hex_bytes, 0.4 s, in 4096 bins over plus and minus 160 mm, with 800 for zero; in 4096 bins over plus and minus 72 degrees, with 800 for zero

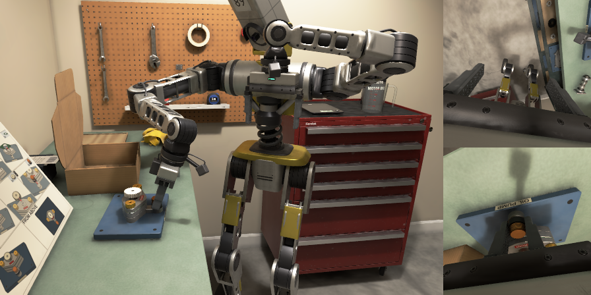R -166 425 836, -33 94 -2, 5 0 -100, 27. L 128 204 846, 0 100 0, -93 0 38, 110. Base. Camera 472, 0 31 95, 100 -1 0

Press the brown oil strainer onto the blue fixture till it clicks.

7D37FE753800800800D8F800800800800800800000800800800
